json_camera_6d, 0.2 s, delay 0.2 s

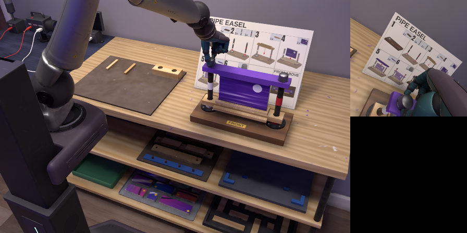R 126 -198 1205, 4 77 63, 59 -53 61, 12, tips 10 27 125, 19 64 125, 7 45 70, -10 42 61, -21 41 56. Base. Camera 847, -4 -78 -63
{"arm": {"position": [0.126, -0.198, 1.205], "rotation": [-0.803, -0.350, 0.482, 0.594, -0.527, 0.608], "gripper": 0.012, "thumb": [0.010, 0.027, 0.125], "index": [0.019, 0.064, 0.125], "middle": [0.007, 0.045, 0.070], "ring": [-0.010, 0.042, 0.061], "little": [-0.021, 0.041, 0.056]}, "base": [0.000, 0.000, 0.000]}

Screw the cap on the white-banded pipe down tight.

{"arm": {"position": [0.126, -0.199, 1.205], "rotation": [-0.803, -0.350, 0.483, 0.595, -0.527, 0.608], "gripper": 0.018, "thumb": [0.016, 0.023, 0.124], "index": [0.014, 0.070, 0.125], "middle": [0.007, 0.045, 0.069], "ring": [-0.010, 0.042, 0.061], "little": [-0.021, 0.041, 0.056]}, "base": [0.000, 0.000, 0.000]}
